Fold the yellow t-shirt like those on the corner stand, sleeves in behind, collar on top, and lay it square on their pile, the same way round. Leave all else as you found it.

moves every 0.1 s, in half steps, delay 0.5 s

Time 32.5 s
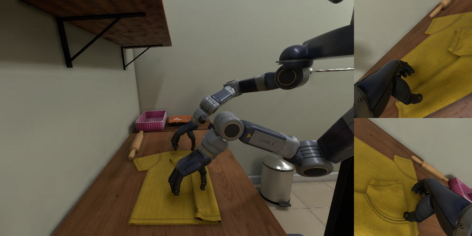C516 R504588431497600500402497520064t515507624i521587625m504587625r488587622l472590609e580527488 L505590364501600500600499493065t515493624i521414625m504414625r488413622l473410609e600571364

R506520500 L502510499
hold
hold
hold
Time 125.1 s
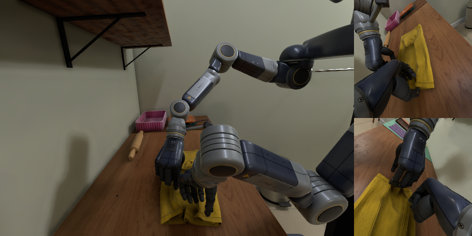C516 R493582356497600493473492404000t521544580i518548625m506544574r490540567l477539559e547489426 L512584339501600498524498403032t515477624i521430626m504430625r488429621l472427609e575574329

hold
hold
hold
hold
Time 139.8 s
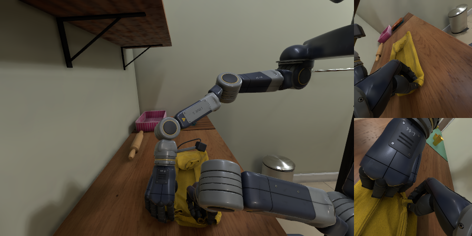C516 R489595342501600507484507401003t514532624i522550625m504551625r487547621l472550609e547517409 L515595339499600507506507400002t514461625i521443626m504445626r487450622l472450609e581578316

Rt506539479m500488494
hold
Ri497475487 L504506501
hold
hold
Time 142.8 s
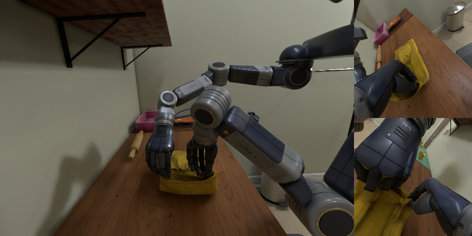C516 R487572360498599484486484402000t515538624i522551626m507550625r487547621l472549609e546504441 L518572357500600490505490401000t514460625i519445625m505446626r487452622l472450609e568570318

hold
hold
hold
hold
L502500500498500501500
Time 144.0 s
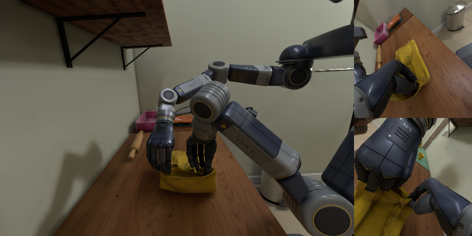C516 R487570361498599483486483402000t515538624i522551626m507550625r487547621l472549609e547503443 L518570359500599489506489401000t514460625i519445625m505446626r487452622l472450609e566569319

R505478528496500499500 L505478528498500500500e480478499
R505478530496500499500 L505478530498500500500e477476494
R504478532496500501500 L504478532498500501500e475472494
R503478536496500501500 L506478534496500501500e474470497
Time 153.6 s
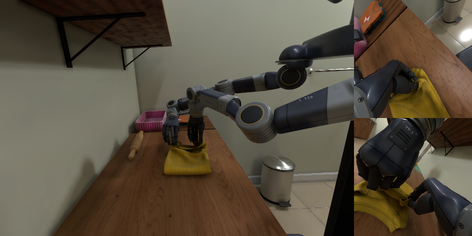C516 R492581432497589455493454411000t515538624i522551626m507550625r487547621l472549609e564525475 L522581430499591460499460409000t515460625i521445626m502447626r487453622l472450609e553536358

R504512509 L504512509
R504512509 L504512507
R504510507 L504512507
R505510505 L504510507
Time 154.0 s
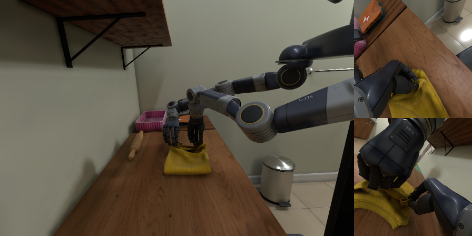C516 R493583433497589455493454411000t515538624i522551626m507550625r487547621l472549609e564526475 L523583431499591460499460409000t515460625i521445626m502447626r487453622l472450609e553536359

R505506505 L503506505
R504502501 L504502501
hold
hold
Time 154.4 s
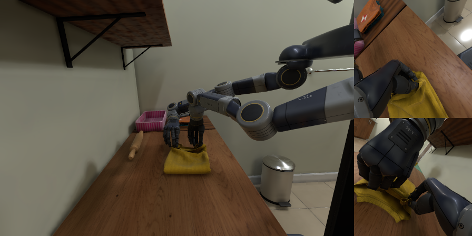C516 R493586436497589455493454411000t515538624i522551626m507550625r487547621l472549609e564528474 L523586433499591459499459409000t515460625i521445626m502447626r487453622l472450609e555536362

hold
hold
hold
R504498499502500500500 L502498499502500500500
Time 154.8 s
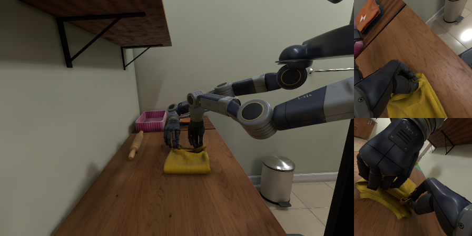C516 R493588437497589455493454411000t515538624i522551626m507550625r487547621l472549609e563529473 L523588435499591459499459409000t515460625i521445626m502447626r487453622l472450609e556536363

R504496501506500500500t505531484i497481491m498491495r500504501l499503501 L502498500504502499500t505466482i499517492m502509495r500496500l499497501
R503496503508500500500t502511495i499500499m498504499r500508500l499512501 L502496500506500500500t502488493i500502497m501497498r500489501l498489501
R504496501506500500500t500490501i499515500m498515500r500518501l499519500 L502496500508500500500t500512499i499488499m501488499r500480501l499482501
R504496501508500500500t500484501i499518499m499521501r500519500l501520500 L501496502508500500500t499518500i499485500m501487500r500480500l501481500
R503494503510500501500t501480502i499518498m499516500r500513500l501511499 L503496503510500501500t500521501i498485501m502486501r500487499l502489499
R503494505511500499500t500490501i500509500r500507500l501506499 L503496503510500501500t500510501i499494501m501493501l502494499
R503496503509500498500t500498500i500502500m500501500 L502496500508500500500t500502500
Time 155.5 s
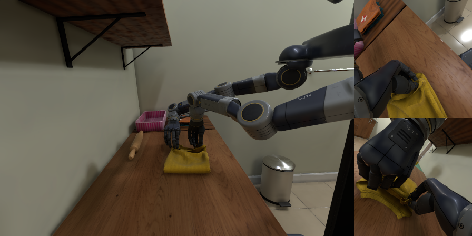C516 R493588437497590456493456410000t515538624i522551626m506550625r487548621l472550609e564528473 L523588435499592461498461408000t515460625i522445626m502447626r487452622l472450609e556536363

R504496501508500500500e494486500 L501496502508500500500
R504496501508500500500e494486500 L503496503508500500500i500501500
R502494500506500500500i500499500e495490497 L504498501508500500500
R502496500506500500500 L502498500506500500500
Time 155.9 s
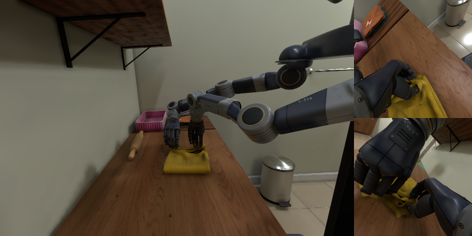C516 R493587439497593462493462408029t515525624i521569625m504569626r487568622l472571610e565526475 L523587436499594467498467406029t515475624i522430625m504432625r487430622l472429610e555539360

hold
hold
hold
hold
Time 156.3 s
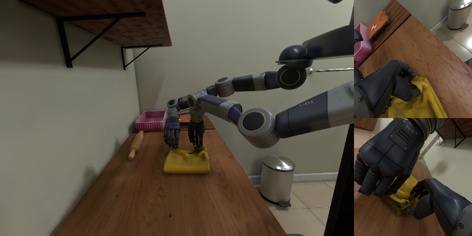C516 R493587440498595468493468405033t515523624i521571625m504570625r487570622l472573609e564522476 L524587437499596473498473404033t515477624i521429626m504429626r487429621l473427609e555541358

hold
L503498497
hold
hold
hold
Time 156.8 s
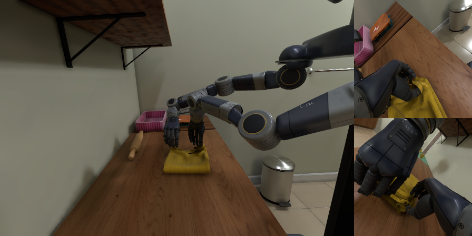C516 R493587440498596471493471405032t515523624i521570625m504570626r487570622l472573609e564521476 L524587438500597475498475403033t515477624i521430626m504429626r487429621l473427609e555542357

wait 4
R504500501502500500500 L501498502504498501500
R503502505506500500500 L502498507508498500500
R504502507508502500500 L504498509508498500500
R504502507510502501500 L504498509510498501500
R504502509511502499500 L503498511512496501500
R503500511511502499500 L503498511513496499500
R503498511511502499500 L504498509513496499500
R505498514513504499500 L504498509514496502500
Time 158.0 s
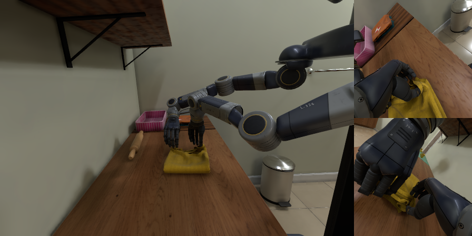C516 R493587441498596473493473404032t515523624i521570625m504570626r487570622l472573609e564521476 L524587439500598478499478402033t515477624i521430626m504429626r487429621l473427609e555543356

R505494514511508499500 L504496509514494502500
R505490514508512500500 L504492507514494502500
R504484516506514500500 L505486505515494500500
R504478516506514500500 L505478505516492500500
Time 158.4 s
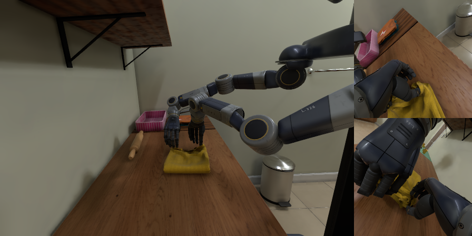C516 R494588443498598479491479403032t515523624i521570625m504570626r487570622l472573609e565518477 L524587442500599485501485401033t515477624i521430626m504429626r487429621l473427609e555545355

R506474516504516499500 L504476501514492502500
R508472517502518499500 L503476497510494502500
R508470517502520500500 L501476494506496501500
R510468517502520500500 L501476490502496500500
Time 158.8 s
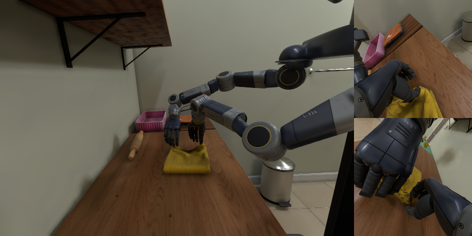C516 R494587448498599488485488402032t515523624i521570625m504570626r487570622l472573609e567514480 L524586445500600496506496400033t515477624i521430626m504429626r487429621l473427609e556549352

R513468516500520500500 L500476485500496500500
R515468514500520500500 L500476484502496500500
R515466514500518500500 L499476481
R515468514500516500500 L499478479500498500500
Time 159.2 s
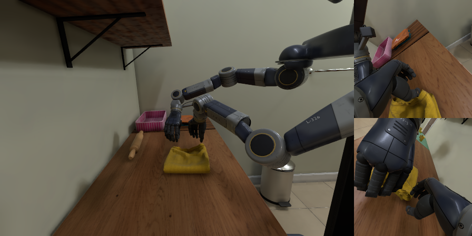C516 R495582452498600491473491404032t515523624i521570625m504570626r487570622l472573609e572509484 L525581446499600506511506401033t515477624i521430626m504429626r487429621l473427609e557552349

R514472512500514500500 L499480481500498500500
R510476509500512502500 L498484483500498500500
R507484504 L499490487
hold
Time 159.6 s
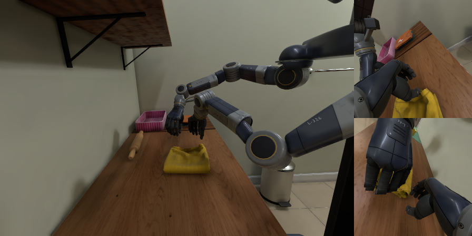C516 R497576456497600492459492409032t515523624i521570625m504570626r487570622l472573609e579502489 L524576444498600508514508401033t515477624i521430626m504429626r487429621l473427609e556553347

hold
hold
hold
R501502490502498500500 L504502493500500498500
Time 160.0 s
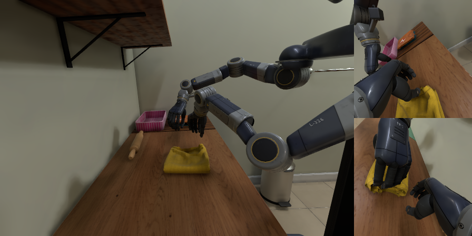C516 R499570459495600493449491414032t515523624i521570625m504570626r487570622l472573609e585497492 L524572440498600508515508402033t515477624i521430626m504429626r487429621l473427609e556553345

R499506481502494499500 L505506489499502498500
R496508476502492499500 L504510484497504495500
R494510476504492501500 L503514482497504495500
R494514474504490501500 L503516482497504495500
R494516474504488501500 L504516483497506495500
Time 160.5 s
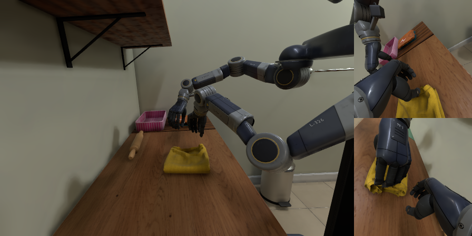C516 R500569459495600492449491415032t515523624i521570625m504570626r487570622l472573609e586496492 L523572440498600508515508402033t515477624i521430626m504429626r487429621l473427609e556553344

R494518474506488501500 L504518483495506495500
R494520474506488501500 L504520484495504495500
R496522476506488501500 L503520488495504495500
R497524481504488501500 L502522492495506495500
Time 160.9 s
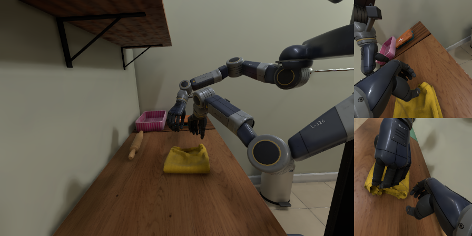C516 R498571455496600494453493412032t515523624i521570625m504570626r487570622l472573609e582497490 L524575437502600506514506401033t515477624i521430626m504429626r487429621l473427609e556554343

R498524485504488501500 L503522497
R499526487506488501500 L503524497e499502498
R500526492504492501500 L503524497
R501526494502494500500 L502524499500500500500
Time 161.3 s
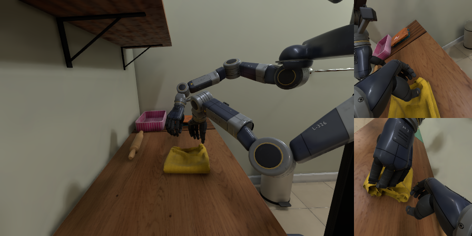C516 R497576450496600497461496408032t515523624i521570625m504570626r487570622l472573609e577499488 L525579433506600503510503401033t515477624i521430626m504429626r487429621l473427609e556555342

R503526497 L502524499
R502526499 L502522499
R503526497 L500520498
R503526497 L502518499
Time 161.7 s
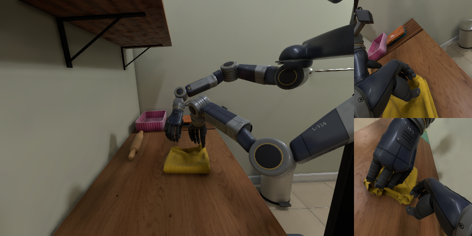C516 R496582447495600501470499405032t515523624i521570625m504570626r487570622l472573609e573503485 L525584433508600501507500400033t515477624i521430626m504429626r487429621l473427609e556555342

R502522499 L502516499
R502518499 L502514499
R500510498 L503508497
L503504497
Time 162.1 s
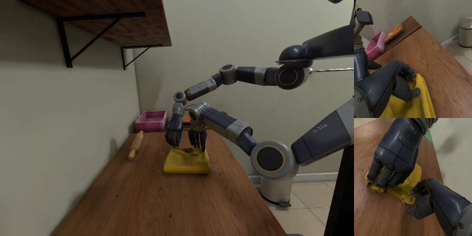C516 R496588446495600501473500404032t515523624i521570625m504570626r487570622l472573609e572507484 L525590433509600500507500400033t515477624i521430626m504429626r487429621l473427609e558557341

hold
R502500499
hold
Ri500501501 Lt500499500
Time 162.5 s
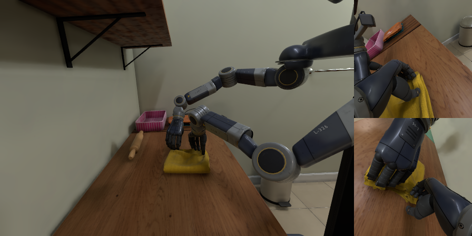C516 R496593446495600501473500404032t515523624i521570625m504570626r487570622l472573609e571510484 L525593433508600501507500400032t515477624i521430626m504430625r487429621l473427609e558558341

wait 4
Rm500501499e502514500 Lr501500501
Re505524503
R502492499 L502494499
R502484499m500500501 L501482496
R502476499i500502500 L501472496
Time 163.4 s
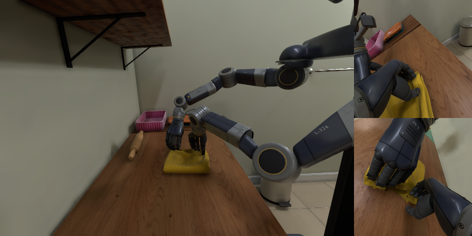C516 R496593446495600501473500404032t515523624i521570626m504570625r487570622l472573609e571511484 L525593433508600501507500400032t515477624i521430626m504430625r487429621l473427609e559558341

R502470499i500500499 L501466496r499500499
R502466499 L501464494
R504466499i500499500 L500464494
R504464501 L500466492
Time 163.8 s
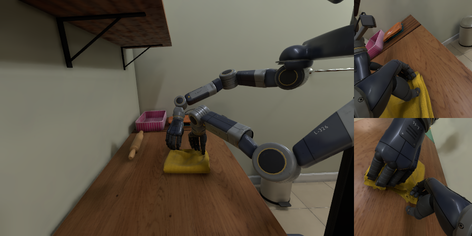C516 R496593446495600501473500404032t515523624i521570626m504571624r487570622l472573609e572513485 L525593433508600501507500400032t515477624i521430626m504430625r488429622l473427609e558558341

R504462501 L499470489
R509458504498508500500 L492474482502504499500
R518456509494518499500 L486474474505506497500
R529454516494524500500 L477476461505508497500t500501500
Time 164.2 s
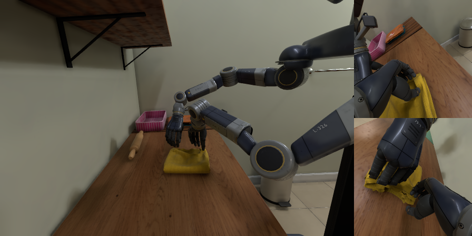C516 R496587446495600501473500404032t515523624i521570625m504571626r487570622l472573609e573509485 L525586432509600500507500400032t515476624i521430626m504429626r487429621l473427609e557557341

R538454520492524500500 L467478450505508497500
R542456521492524500500 L461482443505508497500
R543460519492524498500 L458486440507508498500
R542466513492524500500e561486522 L461490443507508498500
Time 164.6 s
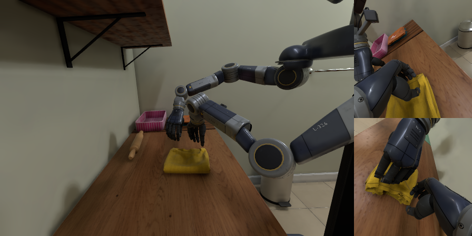C516 R497579447495600501470499404032t515523624i521570626m504571626r487570622l472573609e575504487 L524580430509600501506501400032t515476624i521430626m504429626r487429621l473427609e555555341

R537474509494522500500e561502522 L466494446504506499500
R533480506495522503500e552498515 L471498453504506499500
R530482505495522503500e547490510 L472498456504506499500
R526484503495520503500e543496509 L474500458504504499500
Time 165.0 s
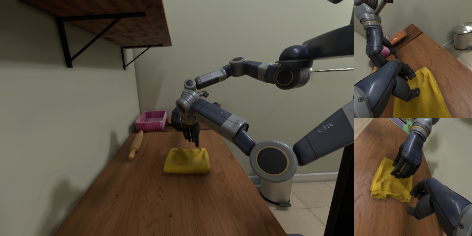C516 R505569452495600495452493413032t515523624i521570626m504571626r487570622l472573609e588497493 L516575419511599505499505400033t515477624i521430626m504429626r487429621l473427609e553554336

R524486502495518503500e541504508 L477500461505504497500
R522490502497516503500e537506507 L480500464502504499500
R520492501497514503500e532494502 L484498467502504499500
R518494501497514503500e525492500 L485498471504504499500
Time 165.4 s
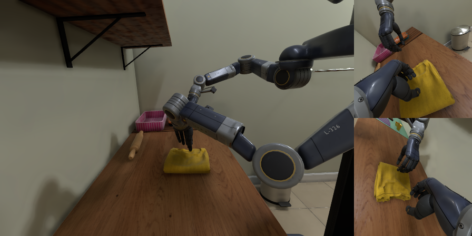C516 R513563454493599492437489423032t515523624i521570626m504571626r487570622l472573609e601494497 L508574408513599509494509401033t515477624i521430626m504429626r487429621l473427609e551552331

R515496500497512503500e519490499 L486500476
R509498498e508496500 L493498486
R504500499500502500500 L500498494
hold
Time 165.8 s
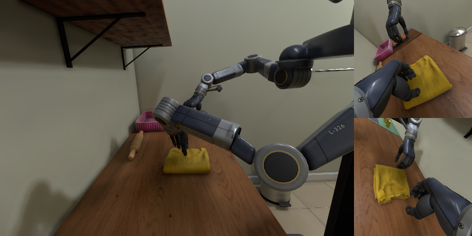C516 R517561455489599490428485432032t515523624i521570626m504571626r487570622l472573609e611494499 L503574400515598511491512401033t515477624i521430626m504429626r487429621l473427609e550551328

hold
R501498496
R498498491 L502500492 B500500498
R495498488500498500500 L500500485500498500500 B500500494
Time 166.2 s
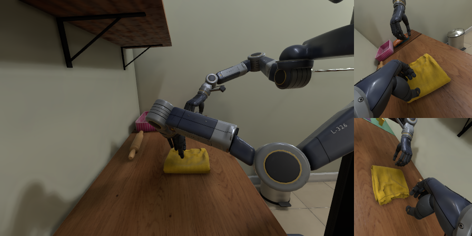C516 R519561455486598489424482438032t515523624i521570626m504571626r487570622l472573609e616492499 L500574396515598512490514401033t515477624i521430626m504429626r487429621l473427609e549549326

R493498486500496500500 L500498484 B500500492
R496498491 L501498490500498500500 B500500494
hold
hold
L503498497
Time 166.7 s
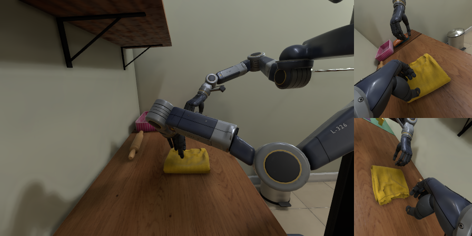C516 R519561455487598489423483438032t515523624i521570626m504571626r487570622l472573609e616491499 L500574396515598512490514401033t515477624i521430626m504429626r487429621l473427609e549549326

hold
hold
hold
Re500508502
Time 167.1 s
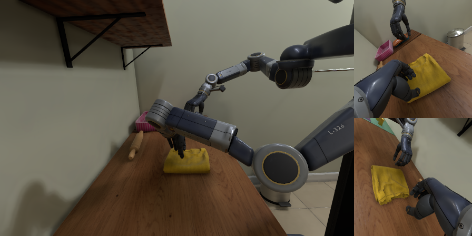C516 R520561455487598489423483438032t515523624i521570626m504571626r487570622l472573609e616491499 L500575396515598512490514401033t515477624i521430626m504429626r487429621l473427609e548550326

Re502528507
Re504542509
Re504538507
hold
hold
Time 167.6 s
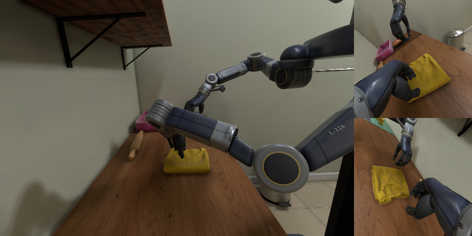C516 R520561455487598489423483438032t515523624i521570626m504571626r487570622l472573609e616491499 L500574396515598512490514401033t515477624i521430626m504429626r487429621l473427609e549550326

hold
hold
B500500496
B500500484
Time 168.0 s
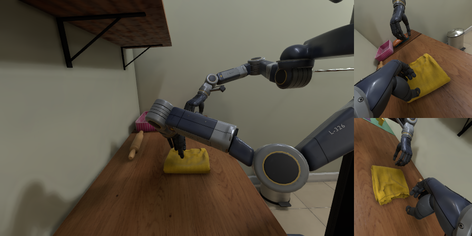C516 R520561455487598489423483438032t515523624i521570626m504571626r487570622l472573609e617498501 L500574396515598512490514401033t515477624i521430626m504429626r487429621l473427609e549550326

B501500466
B502500451
B502500442
B502500439
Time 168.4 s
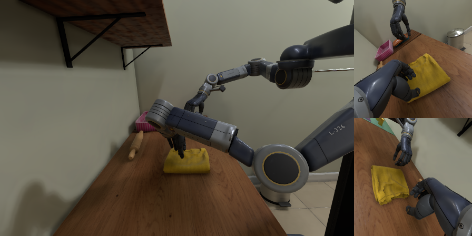C516 R520561455487598489423483438032t515523624i521570626m504571626r487570622l472573609e617499501 L500574396515598512490514401033t515477624i521430626m504429626r487429621l473427609e548550326

B502500443
B501500455
B501500471
hold
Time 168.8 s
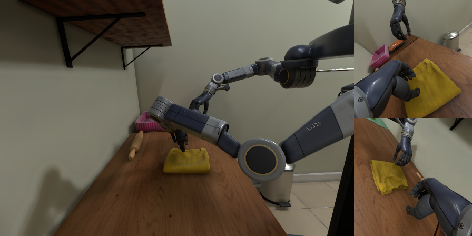C516 R529561468486599490417483447032t515523624i521570626m504571626r487570622l472573609e629498502 L503574411517598510479514403033t515477624i521430626m504429626r487429621l473427609e544550334

hold
hold
hold
hold
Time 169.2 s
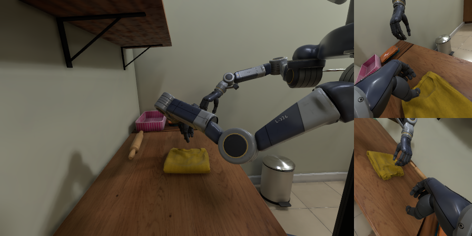C516 R545561484484598493410483461032t515523624i521570626m504571626r487570622l472573609e650499501 L510574432518598507464513408033t515477624i521430626m504429626r487429621l473427609e538550350

L497500489t500502500i500498500m500498500r500498500l500498500
L487504476
L484506467t500501500
L480506464
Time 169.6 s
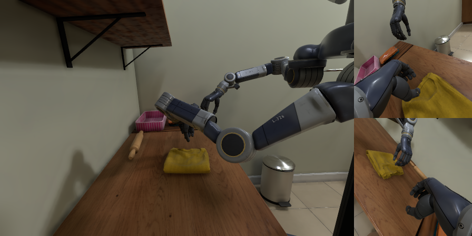C516 R545561484484598493409483462032t515523624i521570626m504571626r487570622l472573609e652499501 L510575433518598507463514408033t515477624i521430626m504429626r487429621l473427609e538550352

R501498496 L479506462500498498500
L477506459
L476506457
L474508454
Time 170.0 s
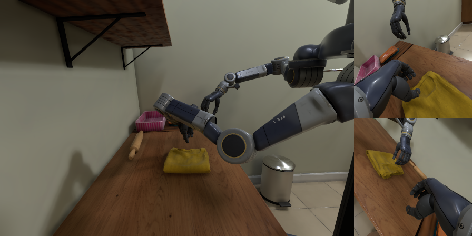C516 R546561484484598493409483462032t515523624i521570626m504571626r487570622l472573609e652499501 L509575431518598507463514408035t515478624i521428626m504428626r487428621l473426609e537550351

L474508454498500500500
L475508452
L474506454500498498500
L474508454
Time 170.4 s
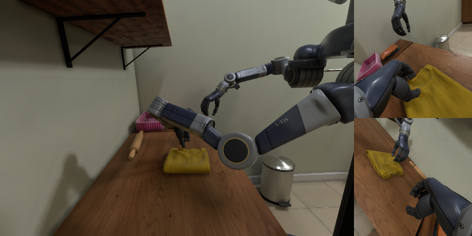C516 R545561484484598493409483462032t515523624i521570626m504571626r487570622l472573609e652498501 L504577422519598508464514408036t515479624i521428626m504427626r487427621l473425609e537551347

L474508456
L476508457
L479506460498500500500
L482506465
